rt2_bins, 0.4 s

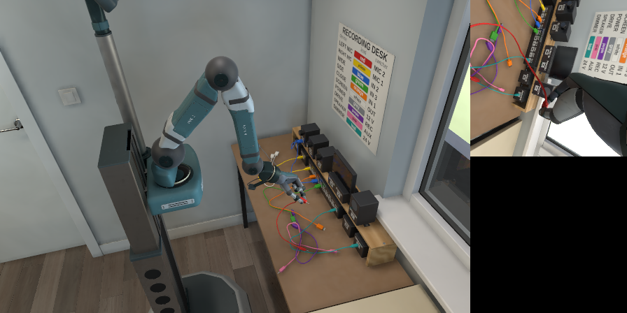R 502 -114 287, 40 -66 -64, 78 61 -14, 0, tips 16 37 124, 16 59 125, 6 45 63. Base. Camera 150 -1004 1219, 11 79 -60, 98 -20 -9

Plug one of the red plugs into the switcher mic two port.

0 128 134 191 120 158 145 254 128 128 128 128 128 128 128 128 128 128 128 128
